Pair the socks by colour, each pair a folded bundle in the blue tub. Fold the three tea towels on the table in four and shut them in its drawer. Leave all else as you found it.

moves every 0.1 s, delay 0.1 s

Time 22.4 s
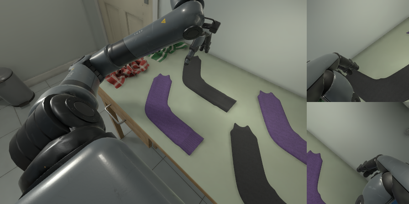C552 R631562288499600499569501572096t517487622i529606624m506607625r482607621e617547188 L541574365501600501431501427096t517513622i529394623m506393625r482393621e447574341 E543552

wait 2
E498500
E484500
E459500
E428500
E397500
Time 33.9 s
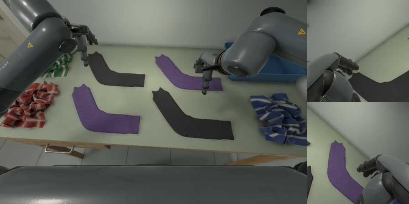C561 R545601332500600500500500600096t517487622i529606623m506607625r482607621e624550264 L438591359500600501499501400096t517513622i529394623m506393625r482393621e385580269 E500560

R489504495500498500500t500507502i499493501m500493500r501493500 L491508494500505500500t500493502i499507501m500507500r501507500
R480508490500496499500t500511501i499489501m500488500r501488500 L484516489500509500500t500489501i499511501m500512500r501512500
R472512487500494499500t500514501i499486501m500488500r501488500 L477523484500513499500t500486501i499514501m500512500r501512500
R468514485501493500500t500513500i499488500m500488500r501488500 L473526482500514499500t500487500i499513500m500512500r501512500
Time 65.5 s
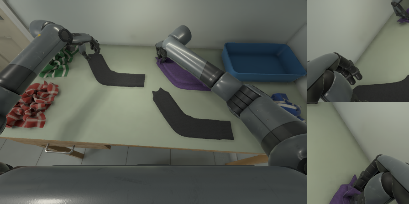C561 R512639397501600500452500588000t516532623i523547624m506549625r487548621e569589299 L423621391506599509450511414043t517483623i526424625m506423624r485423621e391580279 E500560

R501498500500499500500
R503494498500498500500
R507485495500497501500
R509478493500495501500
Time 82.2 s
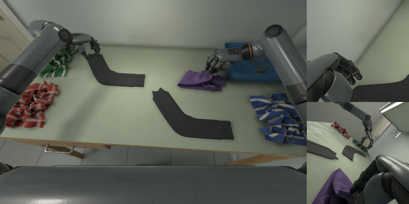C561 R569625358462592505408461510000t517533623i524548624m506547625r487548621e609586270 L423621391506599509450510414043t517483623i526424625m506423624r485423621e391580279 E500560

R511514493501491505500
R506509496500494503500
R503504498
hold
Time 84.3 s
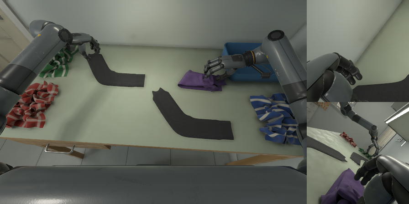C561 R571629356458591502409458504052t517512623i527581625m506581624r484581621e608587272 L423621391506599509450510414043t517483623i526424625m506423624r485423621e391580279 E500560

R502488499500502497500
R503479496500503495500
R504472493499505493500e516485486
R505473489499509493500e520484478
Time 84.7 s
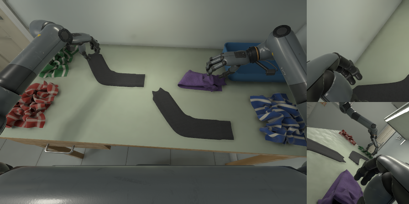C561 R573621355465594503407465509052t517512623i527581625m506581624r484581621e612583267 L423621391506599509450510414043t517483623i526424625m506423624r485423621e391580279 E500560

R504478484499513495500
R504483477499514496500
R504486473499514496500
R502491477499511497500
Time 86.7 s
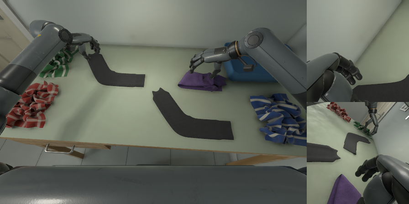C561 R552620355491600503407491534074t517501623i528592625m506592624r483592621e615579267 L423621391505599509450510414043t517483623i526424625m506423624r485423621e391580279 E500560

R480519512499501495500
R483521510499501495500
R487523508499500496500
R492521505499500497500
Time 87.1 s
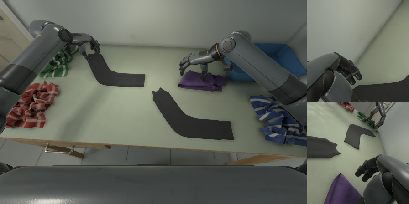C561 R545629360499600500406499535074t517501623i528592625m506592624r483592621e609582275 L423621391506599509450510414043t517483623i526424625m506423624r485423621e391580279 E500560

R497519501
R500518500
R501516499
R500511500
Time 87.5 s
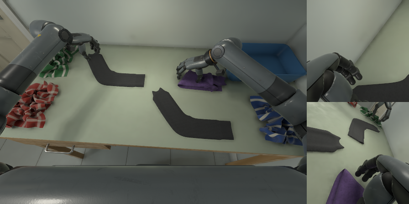C561 R544638360500600500406500535074t517501623i528592625m506592624r483592621e606585275 L423621391506599509450510414043t517483623i526424625m506423624r485423621e391580279 E500560

R500507500
hold
hold
hold
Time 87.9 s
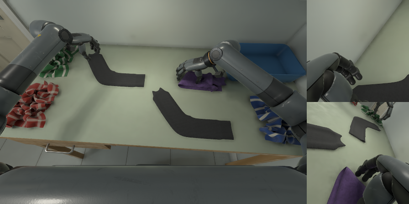C561 R544638360501600500406501535075t516500623i528592625m506592624r483592621e606585275 L423621391506599509450511414043t517483623i526424625m506423624r485423621e391580279 E500560

Rt501503501i500499500m500499500
Rt500507500i499495500m500495500r500495500
hold
Rt500506500i499495500m500495500r500495500
Rt500507500i500495500m500495500r500495500
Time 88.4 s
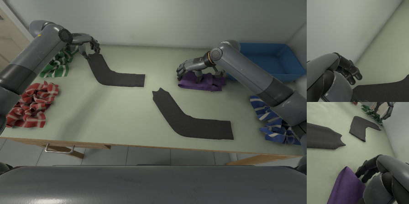C560 R545638360501600500406501535068t516502623i527587625m506587624r484588621e606585276 L423621391506599509450511414043t517483623i526424625m506423624r485423621e391580280 E500560

R499503500t500507501i500495500m500495500r500495500
Rt500507501i500495500m500495500r500495500
Rt500503501i500495500m500495500r500495500
Rt501502500i500495500m500495500r500495500
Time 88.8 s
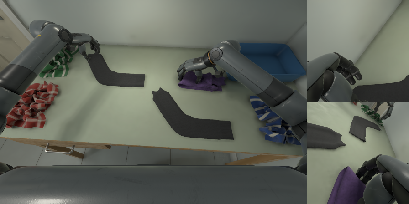C560 R545638360501600500406501535062t516502623i527581625m506581624r484582621e606585276 L423621391506599509450511414043t517483623i526424625m506423624r485423621e391580280 E500560

Ri500495500m500495500r500495500
Rt501502500i500495500m500495500r500495500
Ri500495500m500495500r500495500
Ri500495500m500495500r500495500
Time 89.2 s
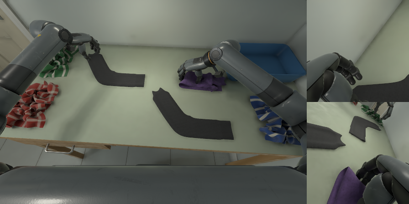C561 R544638360501600500406501535057t517501623i526575625m506575624r485576621e606585276 L423621391506599509450511414043t517483623i526424625m506423624r485423621e391580279 E500560

Ri500495500m500495500r500495500
Ri500495500m500495500r500495500
Ri500495500m500495500r500495500
Ri500495500m500495500r500495500
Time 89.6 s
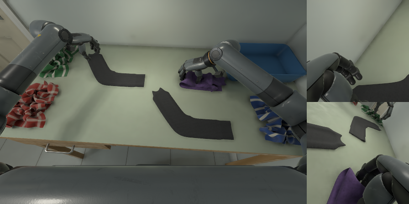C561 R544638360501600500406501535051t517501623i526569625m506569624r485569621e606585276 L423621391506599509450511414043t517483623i526424625m506423624r485423621e391580279 E500560

Ri500495500m500495500r500495500
Ri500495500m500495500r500495500
Ri500495500m500495500r500495500
Ri499495500m500495500r500495500
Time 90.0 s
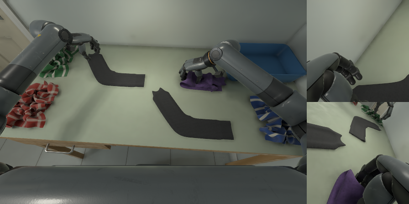C561 R544638360501600500406501535045t517501623i525563625m506563625r486563621e606585276 L423621391506599509450511414043t517483623i526424625m506423624r485423621e391580279 E500560

Ri499494500m500495500r500495500
Ri499494500m500495500r500495500
Ri499494500m500495500r500495500
Ri499493499m500495500r500494500
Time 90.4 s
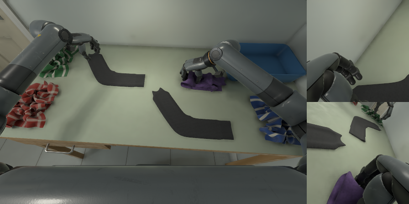C561 R544638360501600500406501535039t517502623i524557625m506557625r487557621e606585276 L423621391506599509450511414043t517483623i526424625m506423624r485423621e391580279 E500560

Rt500502500i499493499m500495500r501494500
Ri499494499m500495500r501494500
Ri500495499m500494499r501494500
Rt500505501i500498500m500499500
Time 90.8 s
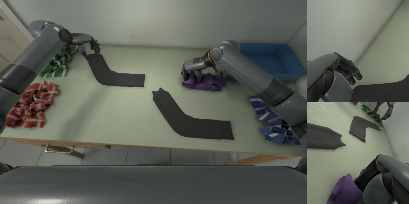C561 R544638360501600500406501535032t517502623i524550624m506551625r487550622e606585276 L423621391506599509450511414043t517483623i526424625m506423624r485423621e391580279 E500560

Rt501518500i500494498m500498498
Rt501529498i499489495m500496497
Rt502538495i499484493m500491496
Rt502535493i499486493m500490497
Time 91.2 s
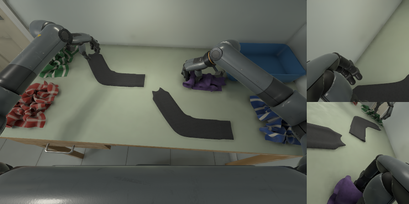C560 R545638360501600500406501535010t516517623i523541621m506546622r487548621e606585276 L423621391506599509450511414043t517483623i526424625m506423624r485423621e391580280 E500560

Rt503529493i499491495m500493498
Rt503530492
R498503500t503531492
Rt503530492
hold
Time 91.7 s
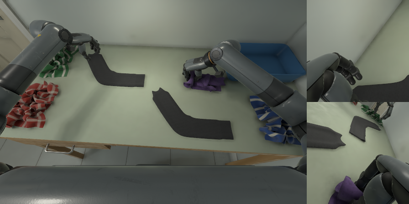C560 R545638360501600500406501535007t516520623i523542622m506544623r487548621e606585275 L423621391506599509450511414043t517483623i526424625m506423624r485423621e391580280 E500560

hold
R499499500501499502500
R500495500501499503500
R503488500501498505500t503529492
R507481499502497507500
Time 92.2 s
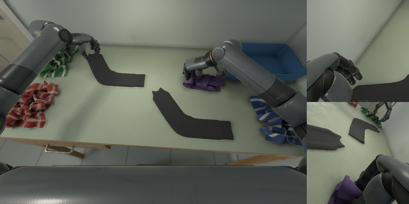C561 R545635360497600501406497534006t517521623i523543622m506544623r487548621e607585274 L423621391506599509450510414043t517483623i526424625m506423624r485423621e391580279 E500560

R510478499503497507500i499488494
R512480499502497507500 L501499500
R514484499502497508500 L501500500
R517487500502496508500t503528491
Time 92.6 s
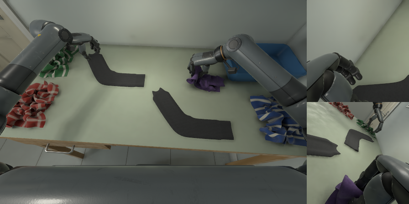C561 R550627360486599505406485529006t517522623i523544623m506545623r487548621e611583271 L423621391506599509450510414043t517483623i526424625m506423624r485423621e391580279 E500560

R519488500502495508500e505496495
R521489499502495509500e504496496
R523491499501494509500
R523494499501494509500 L499500500
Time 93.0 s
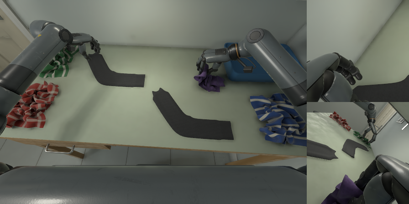C561 R560622360471595507407470520006t517523623i523545623m506545624r487548621e612582269 L423621391506599509450510414043t517483623i526424625m506423624r485423621e391580279 E500560

R522497500501495508500
R522501500501496508500
R522503499501496509500
R522506499501496509500
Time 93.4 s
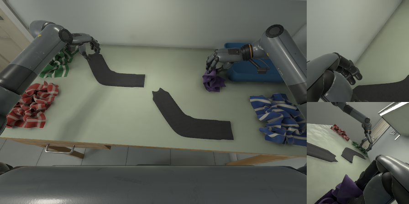C561 R568622359460591507410459514006t518523623i523545623m506546624r487548621e611584269 L423621391506599509450510414043t517483623i526424625m506423624r485423621e391580279 E500560

R522509500501496509500
R521510500501496508500
R516509500501497506500
R509506500501498504500
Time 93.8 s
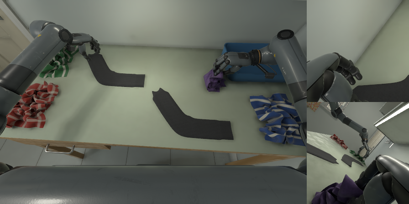C561 R576626359448585506415448509006t518523623i523546623m506546624r487548621e608585272 L423621391506599509450510414043t517483623i526424625m506423624r485423621e391580279 E500560

L500500499
R501500499
hold
R500501500
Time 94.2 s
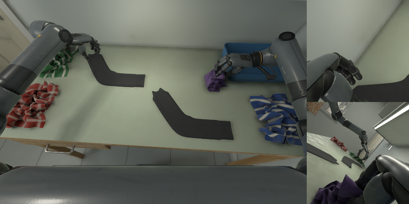C561 R577627359447585506416447508006t518524623i523546623m506546624r487548621e607585273 L423621391506599509450510414043t517483623i526424625m506423624r485423621e391580279 E500560

hold
hold
hold
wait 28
R500503499
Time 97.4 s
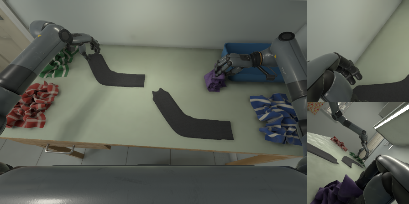C561 R577627359447585506416447508006t518524623i523546623m506546624r487548621e607585273 L423621391506599509450510414043t517483623i526424625m506423624r485423621e391580279 E500560

R499506499
R499508499
R499508499
hold
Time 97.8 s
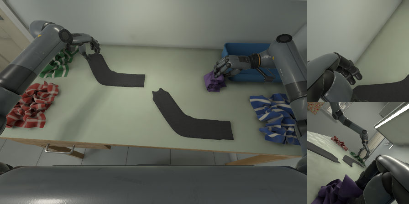C561 R576630358447585506416447508006t518524623i523546623m506546624r487548621e606586273 L423621391506599509450510414043t517483623i526424625m506423624r485423621e391580279 E500560

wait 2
Rt502526493
Rt501523494i499491495m500498497r500503500
Rt500510498i501509501m500513501r499512501
Rt499495500i502523502m500523501r498522501
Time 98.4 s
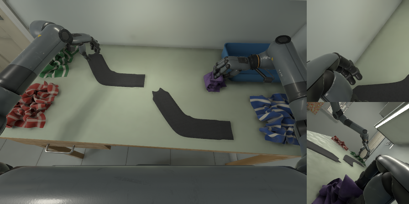C561 R576630358447585506416447508006t518525623i524547624m506548624r487549621e606587273 L423621391506599509450510414043t517483623i526424625m506423624r485423621e391580279 E500560

Rt499489501i503529501m500524501r498523500
Rt499486501i502525499m500518499
Rt500492500i501513499m500512499r499508499
Rt500498500i500504500r499506499
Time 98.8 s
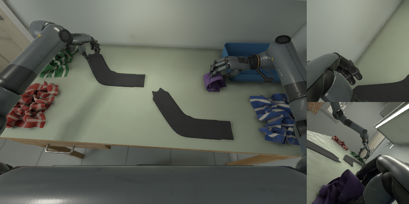C561 R577630358447585506416447508043t517516624i526577625m506574624r485573622e606587273 L423621391506599509450510414043t517483623i526424625m506423624r485423621e391580279 E500560

hold
Ri500499500
hold
hold
hold
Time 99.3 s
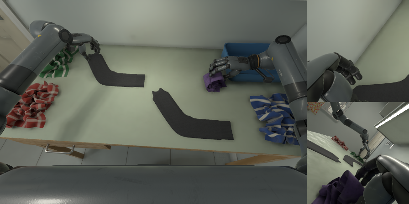C561 R576630358447585506416447508047t517515624i526578625m506579624r485578621e606587273 L423621391506599509450510414043t517483623i526424625m506423624r485423621e391580279 E500560

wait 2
R503497500
R507492500500500499500
R512485499499500498500
R515480498499500498500
R516479496500502497500e513488493
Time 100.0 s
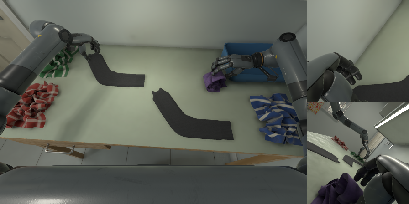C561 R580626358449586505415449508047t517515624i526578625m506579624r485578621e609584273 L423621391506599509450510414043t517483623i526424625m506423624r485423621e391580279 E500560

R515480494500504496500
R514481489498508494500
R512483484498511493500
R509484478498512492500
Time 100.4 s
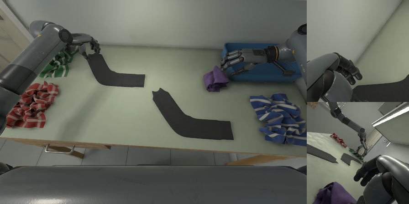C561 R587617355456590508412456517047t517515624i526578625m506579624r485578621e617579262 L423622391506599509450510414043t517483623i526424625m506423624r485423621e391580279 E500560

R508486474498512492500
R505490479499509495500
R502494486499506497500
hold
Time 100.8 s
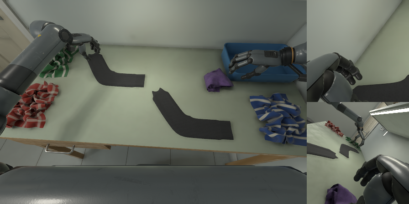C560 R590612346467594512412465531047t517515624i526578625m506579624r485578621e623573248 L423621391506599509450511414043t517483623i526424625m506423624r485423621e391580280 E500560

R500500499
hold
hold
hold
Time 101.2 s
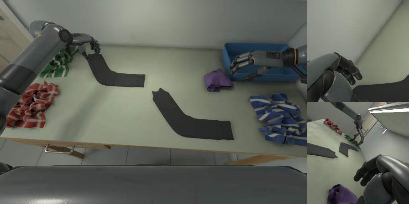C561 R590612345468594512412466533047t517515624i526578625m506579624r485578621e623573247 L423621391506599509450510414043t517483623i526424625m506423624r485423621e391580279 E500560

hold
R497500502500499498500t500496500i500504500m500504500r500504500e502494503
R492501504499497496500t500490500i501510500m500509500r499510500e501494507
R484503507498495492500t500490500i501510500m500510500r499510500
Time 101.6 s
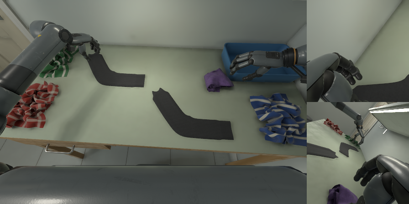C561 R589612345470595511411468532050t517513624i527580625m506581624r484580621e623571249 L423621391506599509450510414043t517483623i526424625m506423624r485423621e391580279 E500560

R479505510498493489500
R478508511498491488500r500503500
R479511510497491487500
R481513510497492487500
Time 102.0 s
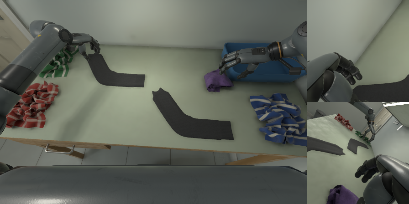C561 R581615349484599505404483522067t517505624i527589625m506589624r484589621e621571259 L423621391506599509450510414043t517483623i526424625m506423624r485423621e391580279 E500560

R482514509498492488500
R483517508499492488500
R485520507499493489500
R488523506499494490500
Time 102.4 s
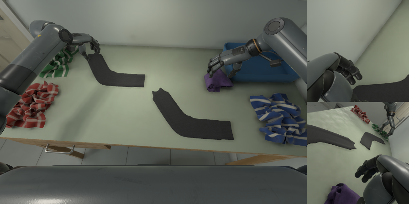C561 R574622353502600500401502510068t517505624i527589625m506589624r484589621e616573269 L423621391505599509450510414043t517483623i526424625m506423624r485423621e391580279 E500560

R492524504500495492500
R496522502500497495500
R499520500
R500518500
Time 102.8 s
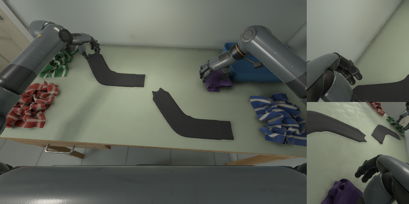C561 R572632354512599499401512504068t517505624i527589625m506589624r484589621e613576273 L423621391506599509450510414043t517483623i526424625m506423624r485423621e391580279 E500560

R500515499
R500510500
R500506500
R500503500
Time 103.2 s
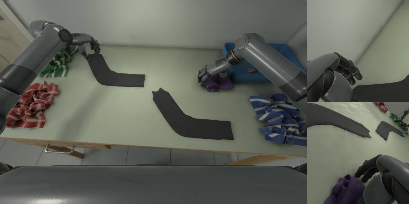C561 R572638354512599499401512504068t517505624i527589625m506589624r484589621e612578273 L423621391506599509450510414043t517483623i526424625m506423624r485423621e391580279 E500560

hold
Rt500499500
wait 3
Rt500504500i500496500m500496500r500496500
Rt500505500i499494500m500495500r500495500
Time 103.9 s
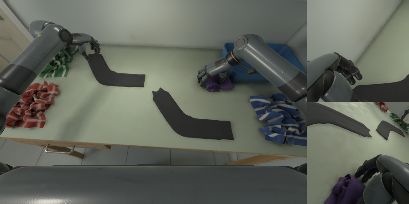C561 R572638354513599500401513504068t517504624i527588625m506589624r484589621e612578273 L423621391506599509450510414043t517483623i526424625m506423624r485423621e391580279 E500560

Rt500505500r500495500
Rt500505500i499495500m500495500r500495500
Rt500505500i500495500m500495500r500495500
Rt500505500i500495500r500495500
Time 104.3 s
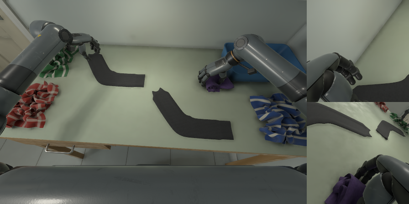C561 R572638354513599500401513504057t517507623i527580625m506581624r484581621e612578273 L423621391506599509450510414043t517483623i526424625m506423624r485423621e391580279 E500560

Rt500506500i500495500m500496500r500495500
Rt500506500i500495500m500496500r500495500
Rt500506500i500495500m500496500r500495500
Rt500506500i500495500m500496500r500495500
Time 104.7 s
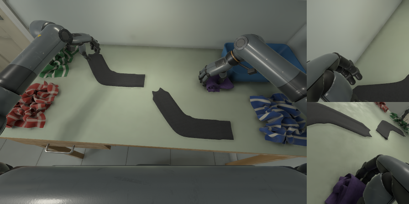C561 R572638354513599500401513504050t517509623i526575625m506577624r485576621e612578273 L423621391506599509450510414043t517483623i526424625m506423624r485423621e391580279 E500560

Rt500506500i500495500m500496500r500495500
Rt500506500i500495500m500496500r500495500
Rt500507500i500495500m500496500r500495500
Ri500495500m500496500r500495500
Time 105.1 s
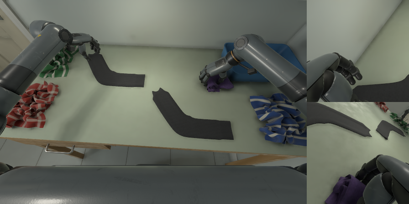C561 R572638354513599500401513504043t517511623i526569625m506572624r485570621e612578273 L423621391506599509450510414043t517483623i526424625m506423624r485423621e391580279 E500560

Rt500507500i500495500m500496500r500495500
Rt500502500i500495500m500496500r500495500
Ri500495500m500496501r500495500
R499502500i500495500m500496501r500495500
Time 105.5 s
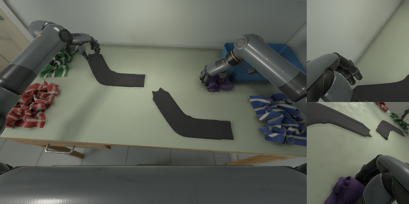C561 R572638354513599500401513504037t517511624i525563625m506568624r486564621e612578273 L423621391506599509450510414043t517483623i526424625m506423624r485423621e391580279 E500560

Ri499495500m500495500r500495500
Ri499494500m500494500r500495500
Ri499494500m500494500r500494500
Ri499494500m500495500r501494500
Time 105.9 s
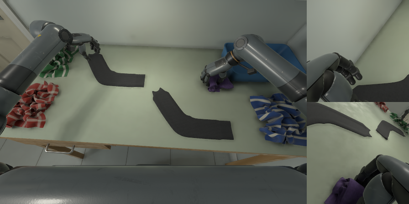C561 R572638354513599500401513504032t517511624i524558625m506561625r486558621e612578273 L423621391506599509450511414043t517483623i526424625m506423624r485423621e391580279 E500560

Ri499493500m500494500r501494500
Ri499493499m500494500r501494499
Ri499493498m500494500r501494499
Rm500494499r500494499
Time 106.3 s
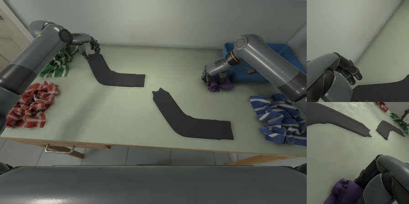C561 R572638354513599500401513504026t517510624i524551625m506554625r487551621e612578273 L423621391506599509450511414043t517483623i526424625m506423624r485423621e391580279 E500560

Rm500494499
Rt500509500r500498500
Rt500521498i500494498m500497498
Rt501532494i499488495m500494497
